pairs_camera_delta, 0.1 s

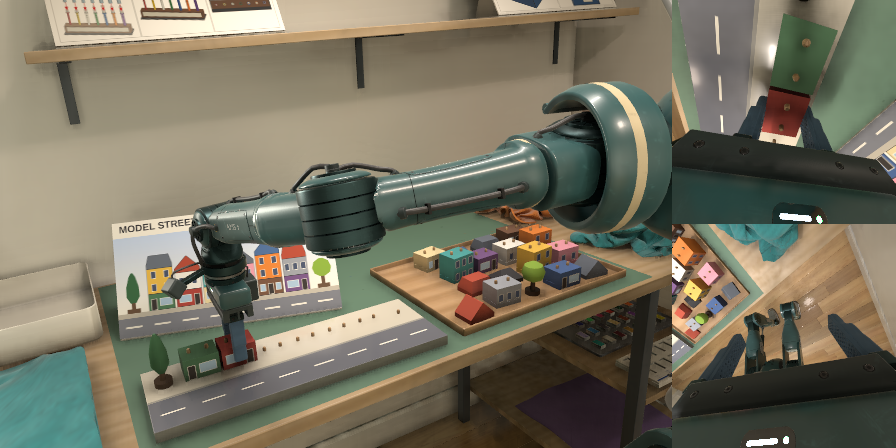R 734 -204 1023, -5 95 31, 100 3 6, 110. L -163 197 898, 7 94 33, -43 -27 86, 43. Base. Camera 1290, -7 -94 -32

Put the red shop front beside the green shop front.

R: position x=+0 y=+0 z=+0 | L: position x=+0 y=+1 z=+0 grip=+12 | base forward=+0 left=+0 turn_left=+0.0
